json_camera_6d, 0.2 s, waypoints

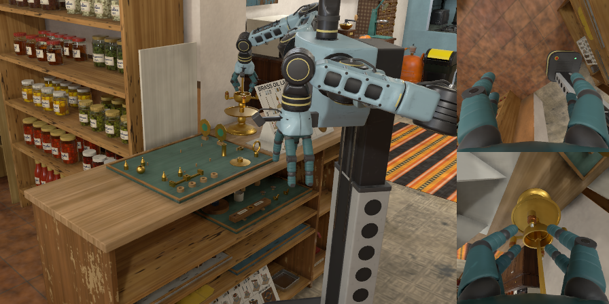R 70 -290 2135, 1 74 67, -99 -9 11, 43, tips 19 -30 131, 19 29 131, -19 28 131, -19 -28 131. L 137 33 1042, -1 93 37, -16 -37 92, 112, tips 19 66 131, 19 -66 131, -19 -66 131, -19 66 131. Base. Camera 751, 1 -93 -37
{"right": {"position": [0.070, -0.290, 2.135], "rotation": [-0.142, 0.661, -0.736, -0.990, -0.090, 0.110], "gripper": 0.043, "thumb": [0.019, -0.030, 0.131], "index": [0.019, 0.029, 0.131], "middle": [-0.019, 0.028, 0.131], "ring": [-0.019, -0.028, 0.131]}, "left": {"position": [0.137, 0.033, 1.042], "rotation": [-0.988, 0.047, -0.149, -0.156, -0.368, 0.917], "gripper": 0.112, "thumb": [0.019, 0.066, 0.131], "index": [0.019, -0.066, 0.131], "middle": [-0.019, -0.066, 0.131], "ring": [-0.019, 0.066, 0.131]}, "base": [0.000, 0.000, 0.000]}

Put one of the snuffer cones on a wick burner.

{"right": {"position": [0.053, -0.291, 2.091], "rotation": [-0.085, 0.645, -0.760, -0.996, -0.067, 0.054], "gripper": 0.043, "thumb": [0.019, -0.030, 0.130], "index": [0.019, 0.029, 0.132], "middle": [-0.019, 0.029, 0.131], "ring": [-0.019, -0.029, 0.131]}, "left": {"position": [0.137, 0.033, 1.042], "rotation": [-0.988, 0.046, -0.149, -0.156, -0.369, 0.916], "gripper": 0.112, "thumb": [0.019, 0.066, 0.131], "index": [0.019, -0.066, 0.131], "middle": [-0.019, -0.066, 0.131], "ring": [-0.019, 0.066, 0.131]}, "base": [0.000, 0.000, 0.000]}
